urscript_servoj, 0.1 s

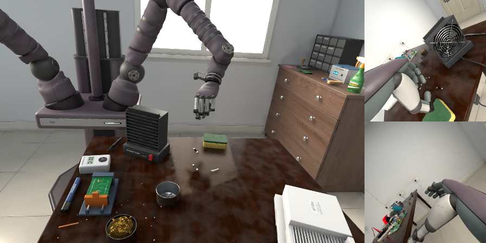R joints 3 26 -26 128 -47 -69 90, 634 -290 178, 56 82 -13, 83 -56 10, 114, tips 15 -24 137, 21 109 141, 4 109 141, -13 110 136, -28 111 118. L joints 103 -2 47 114 49 56 -123, 364 484 110, 24 -1 -97, -81 54 -20, 11, tips 16 -23 121, 16 -61 122, 7 -35 80, -8 -32 70, -22 -32 63. Torso joints 392. Camera 1174 310 486, -90 11 -42, 9 99 6
servoj([0.0459, 0.4488, -0.4499, 2.2410, -0.8284, -1.1992, 1.5731]) # right
rq_move(0) # right
set_thumb([0.015, -0.024, 0.137]) # right
set_index([0.021, 0.109, 0.141]) # right
set_middle([0.004, 0.109, 0.141]) # right
set_ring([-0.013, 0.110, 0.136]) # right
set_little([-0.028, 0.111, 0.118]) # right
servoj([1.7933, -0.0379, 0.8270, 1.9831, 0.8609, 0.9833, -2.1451]) # left
rq_move(232) # left
set_thumb([0.016, -0.023, 0.121]) # left
set_index([0.016, -0.061, 0.122]) # left
set_middle([0.007, -0.035, 0.080]) # left
set_ring([-0.008, -0.032, 0.070]) # left
set_little([-0.022, -0.032, 0.063]) # left
set_torso([0.392])

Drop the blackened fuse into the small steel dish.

servoj([1.7088, 0.0861, 0.8888, 1.9184, 0.5742, 0.9633, -2.0259]) # left
set_thumb([0.015, -0.023, 0.121]) # left
set_index([0.015, -0.060, 0.123]) # left
